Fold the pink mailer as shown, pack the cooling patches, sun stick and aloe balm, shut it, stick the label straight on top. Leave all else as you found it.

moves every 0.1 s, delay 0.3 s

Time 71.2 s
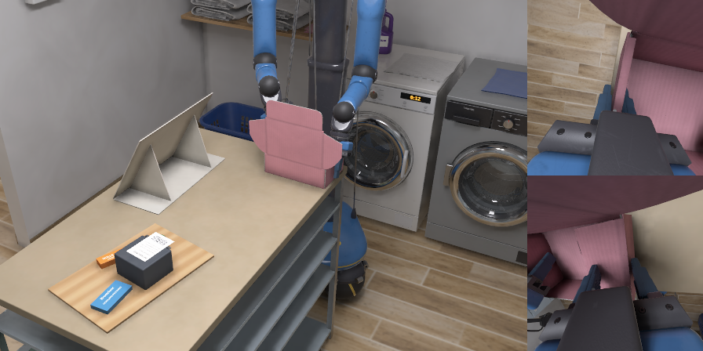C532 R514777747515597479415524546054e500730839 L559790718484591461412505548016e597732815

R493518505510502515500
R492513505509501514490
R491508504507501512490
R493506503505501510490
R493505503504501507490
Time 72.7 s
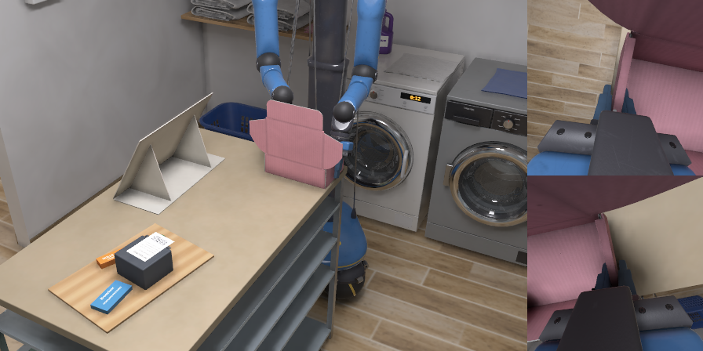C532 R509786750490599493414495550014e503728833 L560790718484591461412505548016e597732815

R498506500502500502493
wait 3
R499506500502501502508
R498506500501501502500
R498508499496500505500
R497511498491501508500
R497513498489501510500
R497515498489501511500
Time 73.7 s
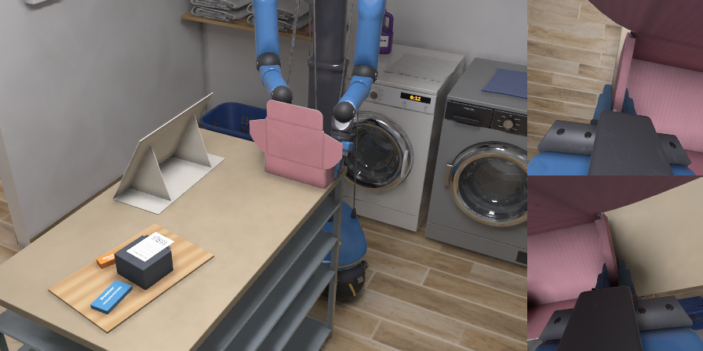C532 R509786750491599493413496550013e503728833 L560790718484591461412505548016e597732815

R497516498488501511508
R498513498488501509500
R499511499493501506508
R499511500
R499511499
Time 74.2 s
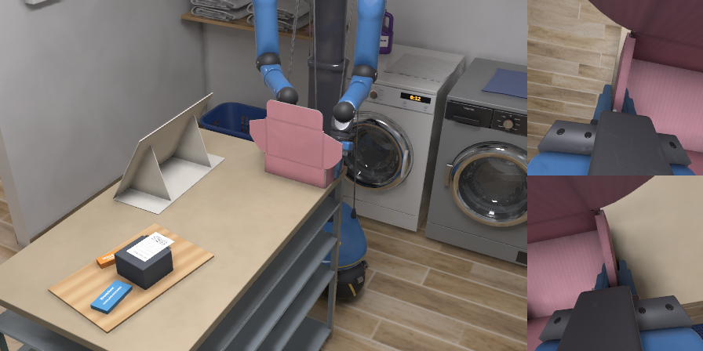C532 R508789749478594473414495551016e503730842 L560790718484591461412505548016e597732815

R499512500
R499512500
R499511499
R499506499
R499501499
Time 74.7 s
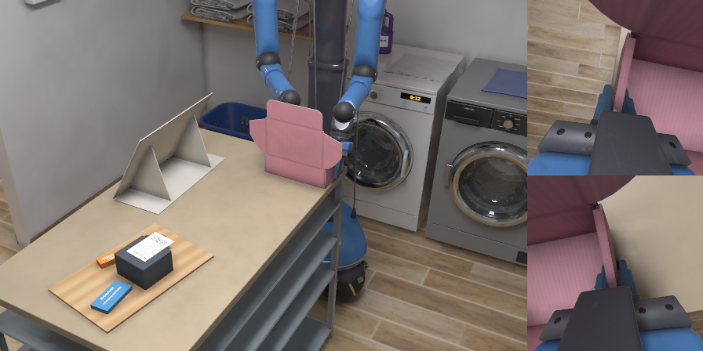C532 R508791748475591467414496551016e503731845 L560790718484591461413505548016e597732815

R499500499
R499500499
hold
hold
R500494498498501500490 L499496499500499501490
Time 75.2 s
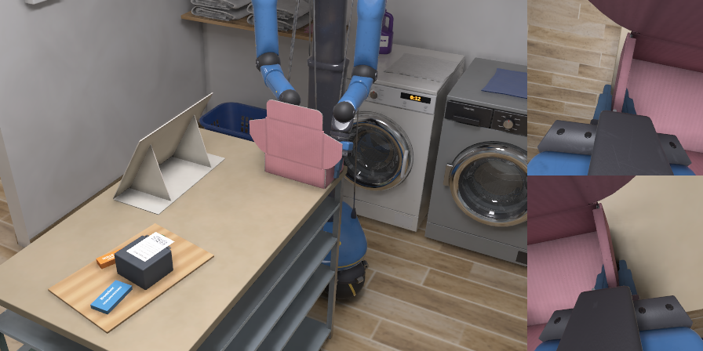C532 R508791749475591468414495551016e503731845 L560790718484591461413505548016e597732815

R500487498497501499500 L499490500501499503500
R501484498497500498500 L499486500501500503500
R501485500497500497500 L499486501502500502500
R500491501499501498493 L500491500501499500493
R500496500499501500493 L500497500500498500493
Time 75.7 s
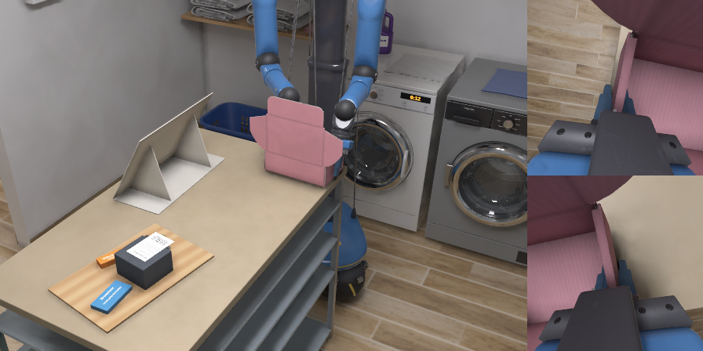C532 R508787748477591465414498552014e503731846 L559787718480590462413501548014e597732816

R500499499499501500493 L500500499500498500493
hold
hold
R500499500
hold
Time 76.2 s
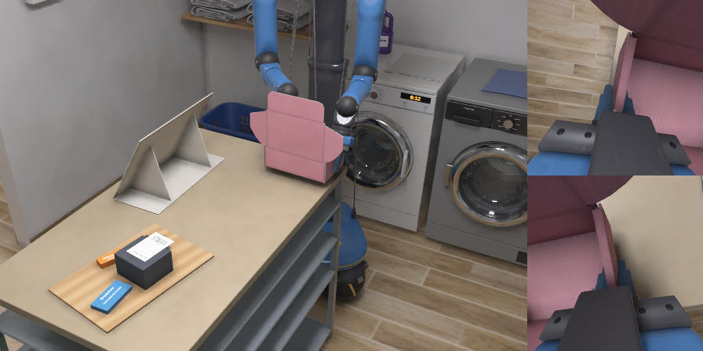C532 R508784748479591464414500551013e502731847 L559784718479590463413500549013e597732815

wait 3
L501500501
hold
L501500501
hold
hold
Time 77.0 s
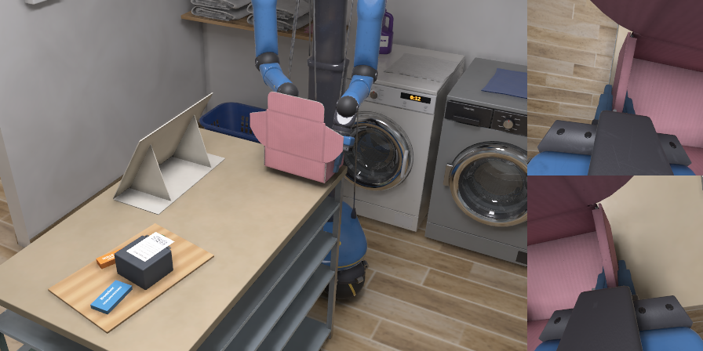C532 R508784748479591464414500551013e502731847 L559784718479590463413499549013e597732815

hold
B500505495
B501515487
B501525478
B502534471
B503542464
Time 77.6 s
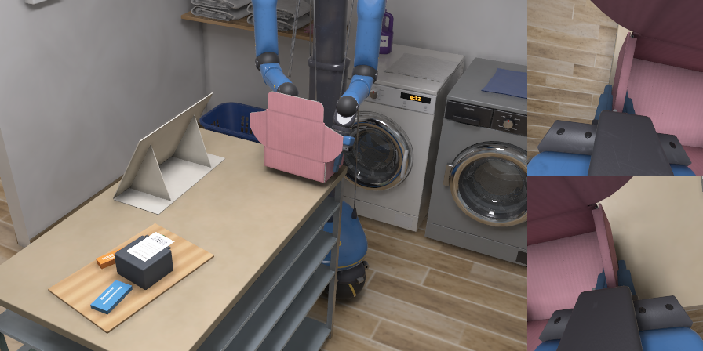C532 R508784748479591464414501552013e503731847 L558784718479590463413500550013e598732815

B504547459
B504550456
B504552455
B504551455
B504547457
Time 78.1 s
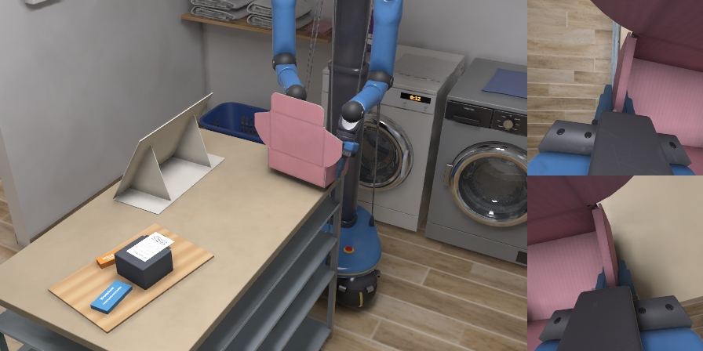C532 R514784745474591467422500562013e519731844 L560784708473590466421499561013e609732801

B503542462
B502536469
B501527476
B501518484
B500508493
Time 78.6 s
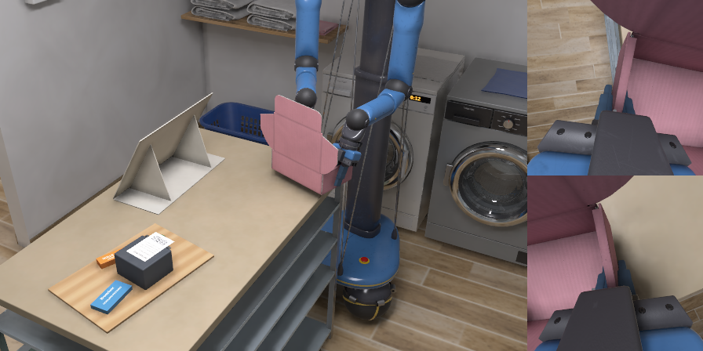C532 R519784739469591472433500574013e541731837 L559784696468590471431499573013e623732779

hold
B500500499
B500502498
B500503498
B500504497
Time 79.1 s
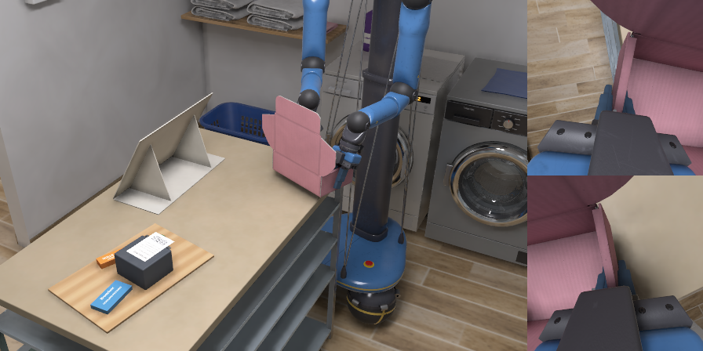C532 R520784738468591473436500577013e547731834 L558784693467590472434499575013e626732772

B501505496
B500506495
B500506495
B500507494
B501508493
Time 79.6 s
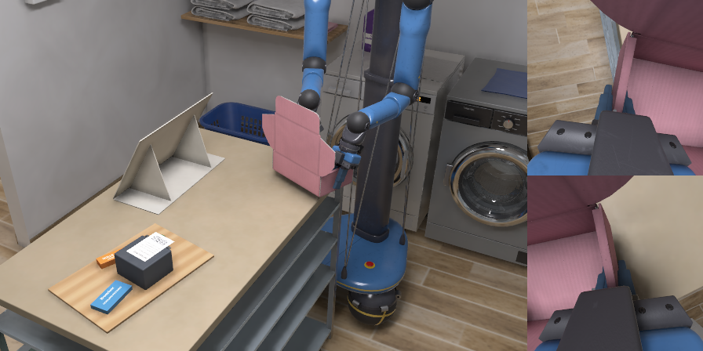C532 R520784738468591473437500578013e549731833 L558784692467590473435499576013e627732770

B500509492
B500509492
B501509492
B501509492
B500510491
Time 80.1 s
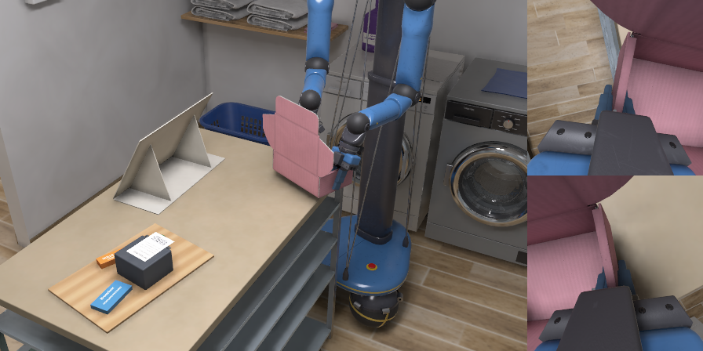C532 R521784737467591474439501579013e552731831 L557784690466590474437499578013e628732767

B500511491
B501511491
B501510491
B500510491
B500510491
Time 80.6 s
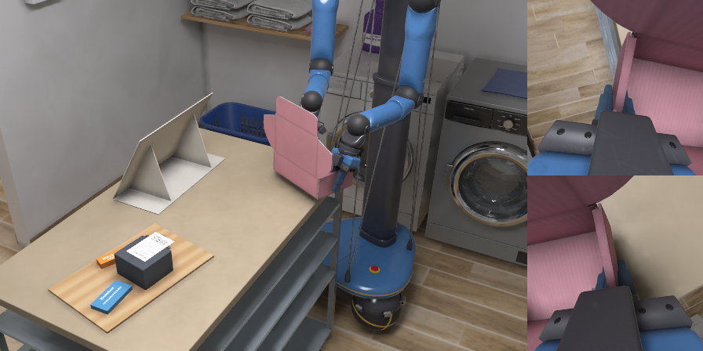C532 R522784736467591475442501581013e556731829 L556784688466590475440499580013e630732762

B500511491
B501510491
B501510491
B500509492
B500509492
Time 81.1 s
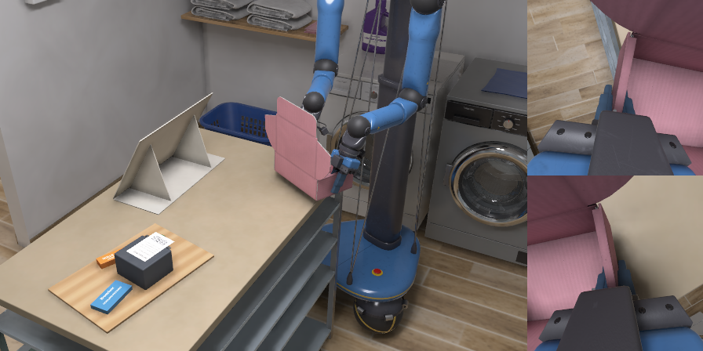C532 R523784735466591476444501583013e560731827 L556784685465590476443499582013e632732757

B501508493
B501508493
B500507494
B500506494
B500505495
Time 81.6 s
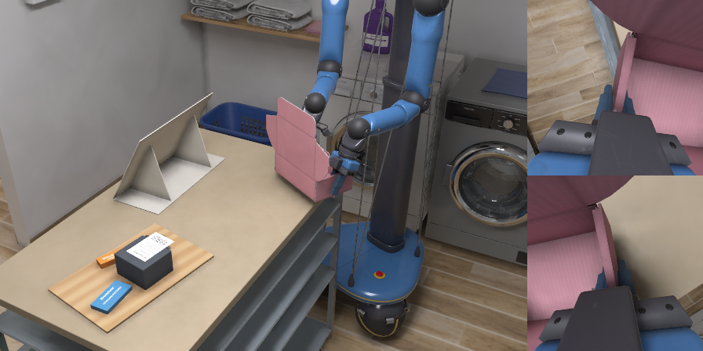C532 R523784733465591478447500585013e564731824 L555784683464590477445499584013e633732752

B500505496
B500504497
B500503497
hold
B500501499
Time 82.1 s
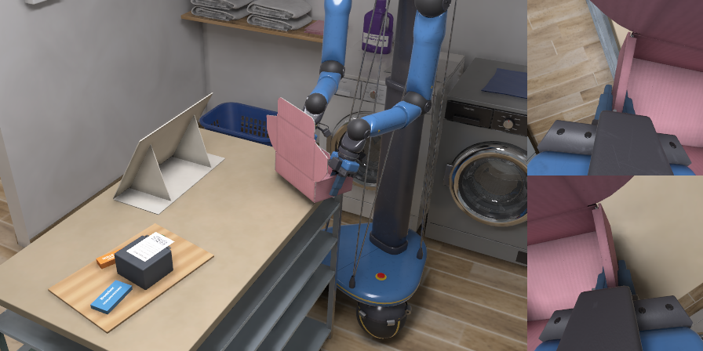C532 R524784733464591478449500586013e566731823 L554784682464590478447499585013e634732749

hold
hold
hold
R500500500500500500500 L500500500500500500500
hold
hold
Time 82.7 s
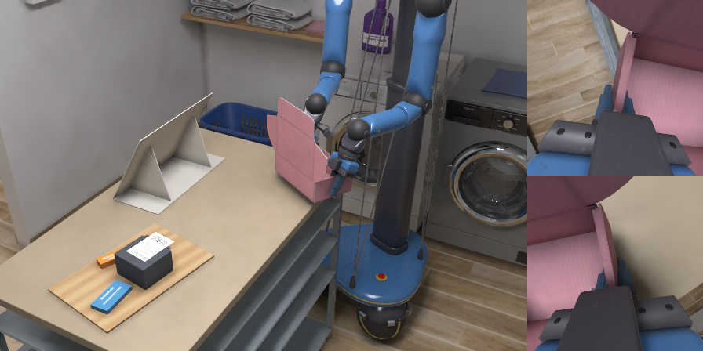C532 R524784733464591478449500586013e567731822 L554784682463590478448499585013e634732748

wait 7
R500500500500500500500 L500500500500500500500
hold
hold
hold
hold
B500501499
B498503494
B495508486
B492513478
B490517470
B488521462
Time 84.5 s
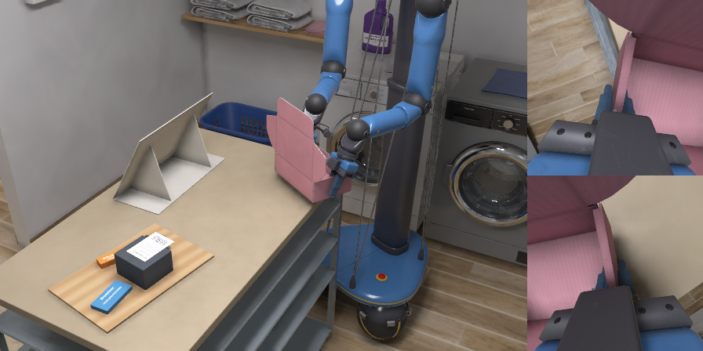C532 R524785733464591479450500587013e567731822 L553784682463591479449499586013e634732748

B485525455
B483529449
B482532443
R501499500 L501499500 B481535438
B479538434
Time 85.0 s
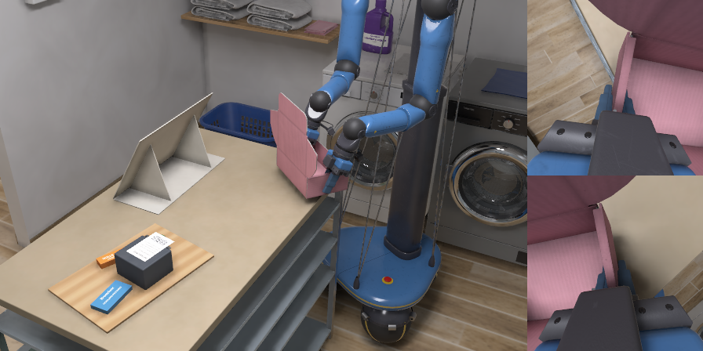C532 R527784742462591484463500593013e581731824 L549784687461591484462499592013e638732742

B478540430
B478542427
B477543425
B477543424
B477543424
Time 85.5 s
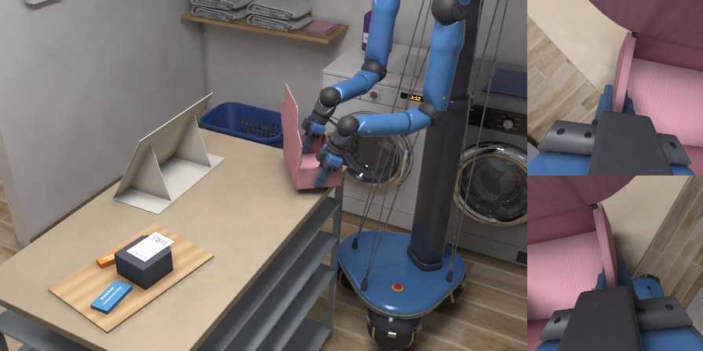C532 R535784757459591494487500599013e607731822 L542784698458590495486500599013e642732729

B477543425
B477542427
B479540430
B480538434
B481535438
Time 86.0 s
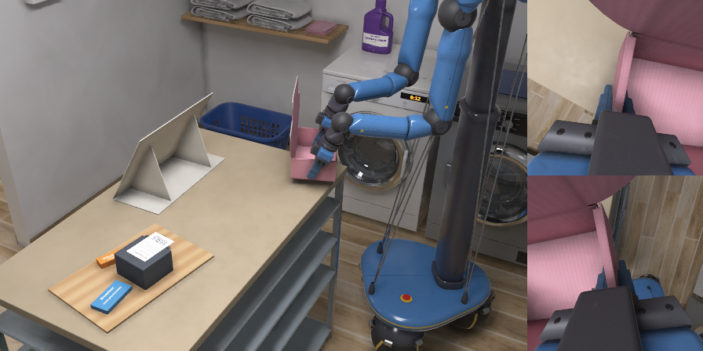C532 R549784770459591506516500599013e636731812 L539784712458590507515500599013e643732712

B482532443
B483528449
B485525455
B488521462
B490517470
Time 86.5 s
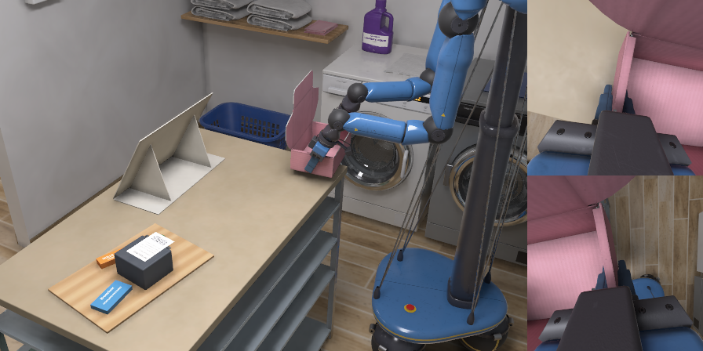C532 R562784777462591516539500592013e658731797 L538784723461590517539499592013e640732698

B492512478
B495508486
hold
B500502499
B500504499
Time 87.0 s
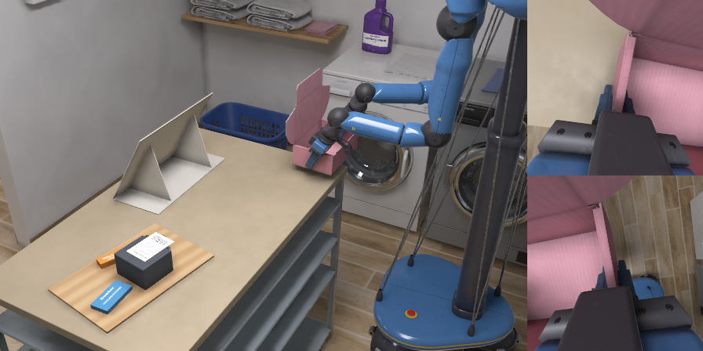C532 R570784780464591521550500586013e668731786 L540784729463590522550499587013e637732691

B499508497
B498512496
B498516495
B498519494
B498522493
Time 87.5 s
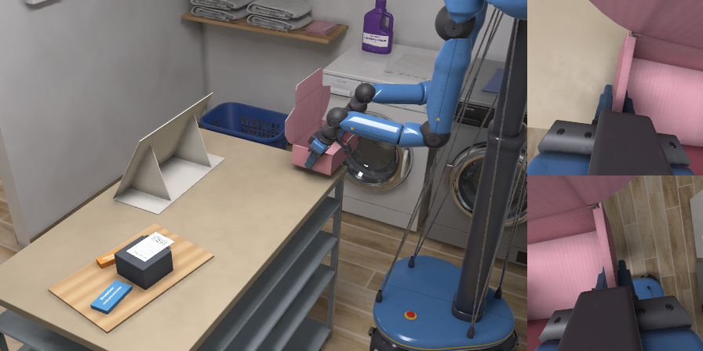C532 R569784779464591521551500586013e669731784 L539784728464591522551500586013e636732689

B497525492
B497528490
B497531489
B496534488
B496537488
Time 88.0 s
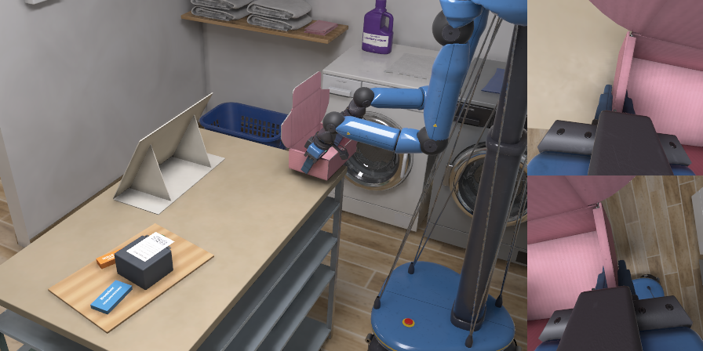C532 R567784770465591522553500585013e667731773 L535784720464591523553500585013e631732679

B496540487
B496542486
B495544485
B495547484
B495549484
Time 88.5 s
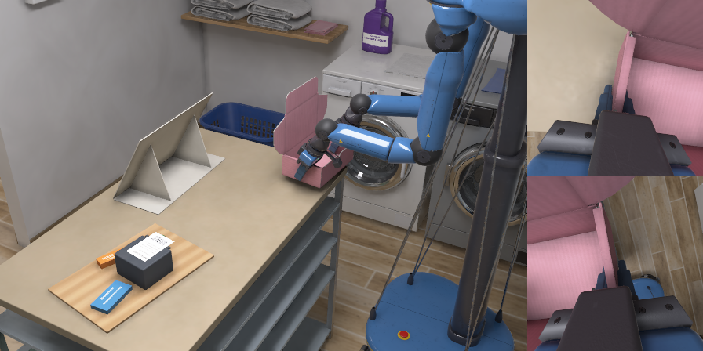C532 R563784756466591524557500582013e662731755 L528784708465590525557500582013e623732663

B495550483
B495551483
B494553482
B494554482
B495555482
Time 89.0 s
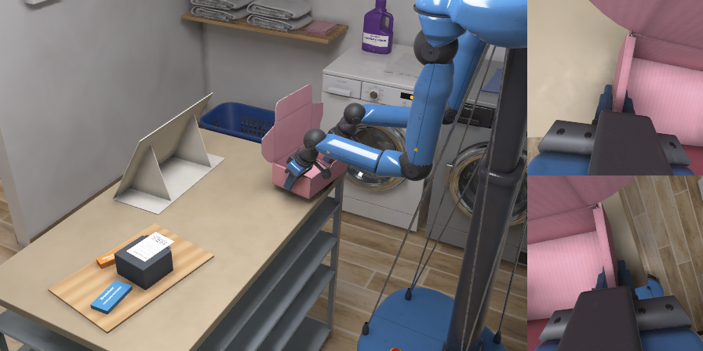C532 R556784737467591526563500578013e655731731 L518784692467590527562500578013e610732642

B495555482
B494556481
B494556481
B495556481
B495555481
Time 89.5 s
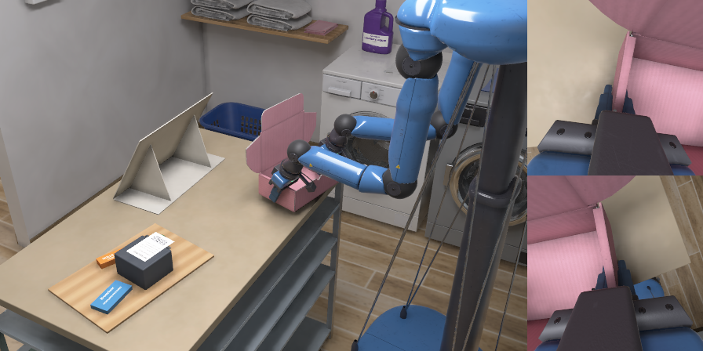C532 R546784717469591528568500573013e645731704 L506784674469590529567499574013e594732618

B494555481
B494554482
B494554482
B495552483
B495551483
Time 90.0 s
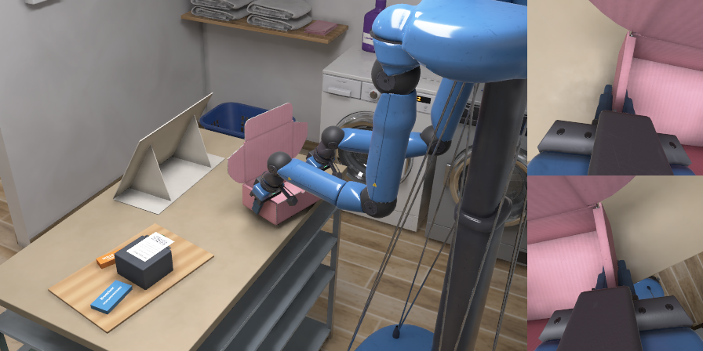C532 R535784697472591530573500568013e633731677 L492784658471591531573499569013e576732595

B495549483
B495548484
B495545485
B495543485
B496541486
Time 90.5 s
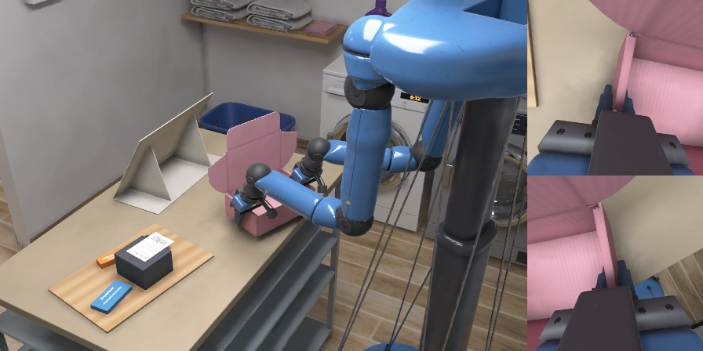C532 R524784680474591532577500563013e620731653 L478784643473590533577499564013e557732575

B496539487
B496536488
B496533489
B497530490
B497527491
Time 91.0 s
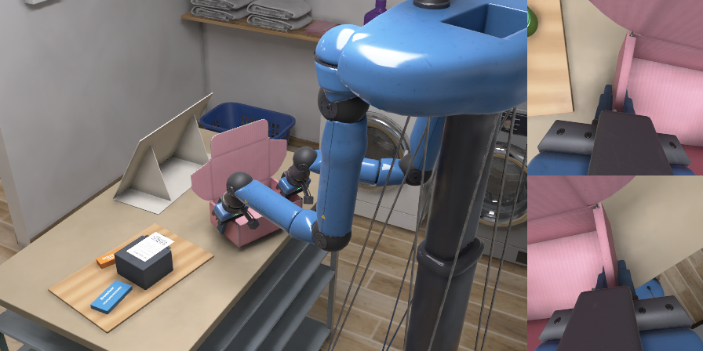C532 R514784666475591534581500559013e608731634 L466784632475590535580499559013e541732559

B498524492
B498520493
B498517494
B498514496
B499510497
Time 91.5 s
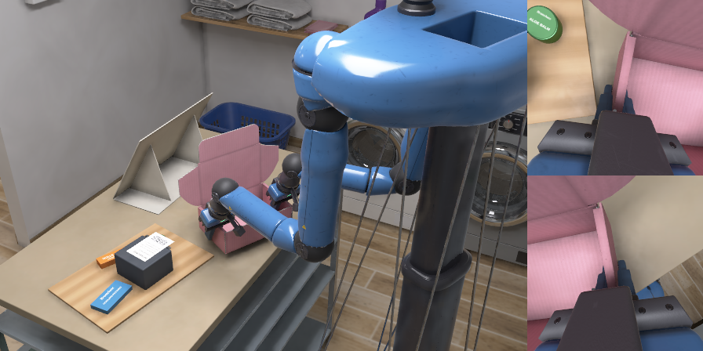C532 R507784658477591534583500556013e599731621 L458784625476590535582499557013e530732549

B499506498
B499503499
hold
hold
hold
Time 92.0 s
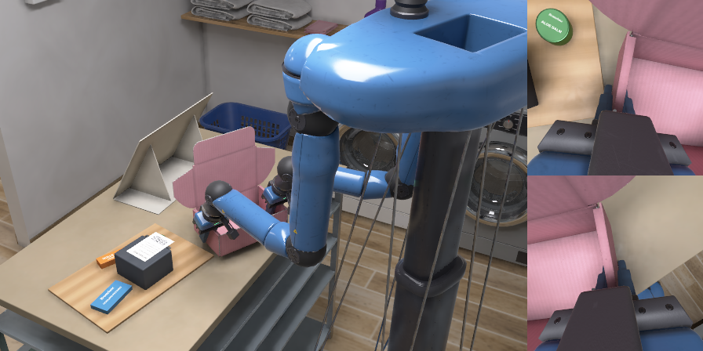C532 R504784654477591535584500555013e596731616 L455784622477590536583499555013e525732545

hold
hold
R498500506500499500500 L499500506
R496500515 L498499513500499500500
R493500526500498500500 L497499523500498500500
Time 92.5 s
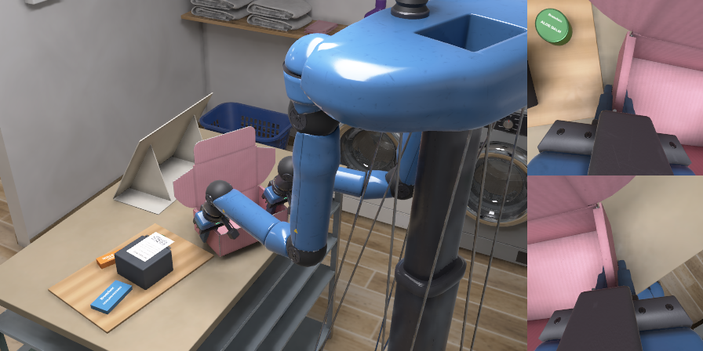C532 R504784654477591535584500555013e596731615 L455784622477591536583500555013e525732545

R491500535500498500500 L496500532500497500500
R489499539500498500500 L495499536500497500500
R488499539500497500500 L495499536501497500500
R488499538500497501500 L496499535501497500500
R489499537500498501500 L497498535501497499500
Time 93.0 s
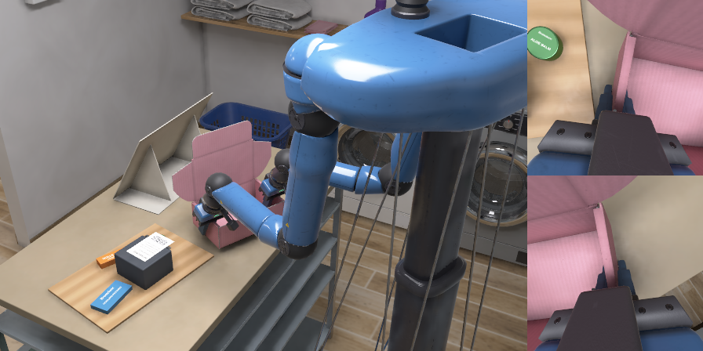C532 R501785667476591534581500558013e591730618 L453784634475591534581500558013e519732551

R489499537500498500500 L498499536501497499500
R488500537500497501500 L498500536501497499500
R487506535500498501500 L498506534501498499500
R488512530500498501500 L499513529501498499500
R492513518 L501514517
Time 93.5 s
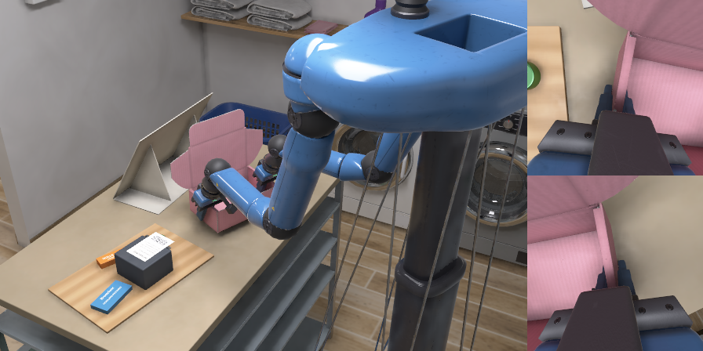C532 R496785689474591532578500563013e580726628 L449784653473591532577500563013e511728566

R495511504500500501517 L502510506501500499517
R497505498 L504505501
hold
R498504497
L500502500501501500500
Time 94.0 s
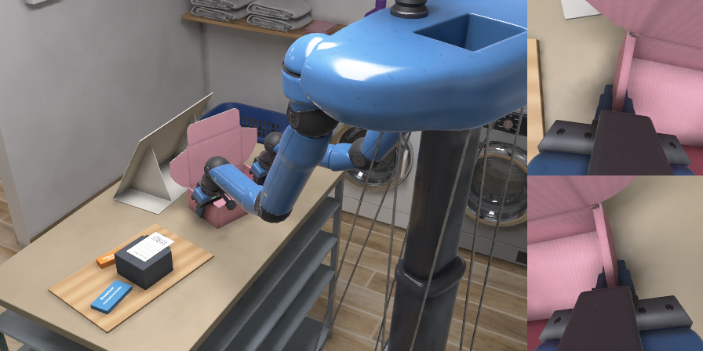C532 R492790701473591531575500566013e573721637 L448790662472591531575500566013e505723577

L499502500
hold
hold
R499493499 L499488500
R499482500500501500503 L499472500500500500505
R500470500 L499458499
